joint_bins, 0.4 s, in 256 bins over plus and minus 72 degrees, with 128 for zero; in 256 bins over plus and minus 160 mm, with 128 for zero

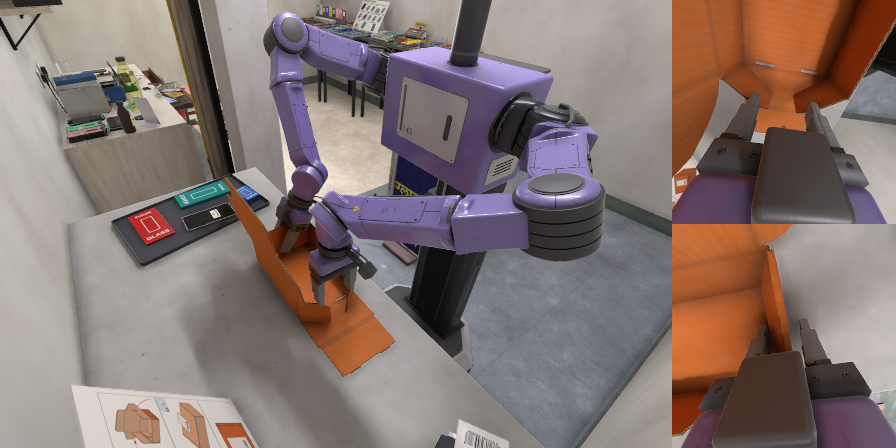R joints 117 15 29 118 -115 -48 130, 475 -140 838, 45 -5 -89, 2 -100 7, 43. L joints 96 37 66 105 -67 -82 1, 467 121 887, 1 0 -100, -100 -1 -1, 67. Torso joints 781. Base. Camera 724 529 1465, -42 -66 -63, -84 54 0

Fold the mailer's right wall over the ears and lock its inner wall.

127 116 127 124 142 119 125 97 128 128 128 128 128 128 128 182 128 128 128 128
